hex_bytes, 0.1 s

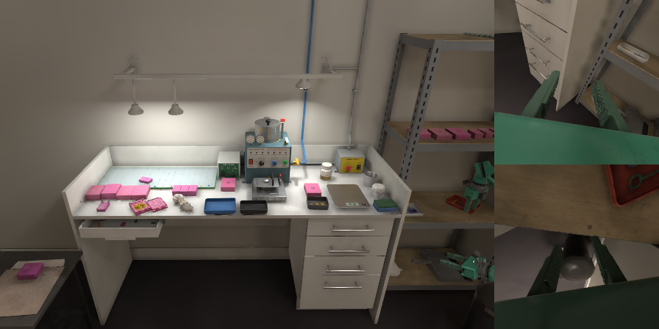R 1194 993 1455, 0 100 0, 92 0 39, 50. L 884 1022 1118, -58 28 77, 80 0 60, 58. Base. Camera 1633, 0 44 90, 100 0 0

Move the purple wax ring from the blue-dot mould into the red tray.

done
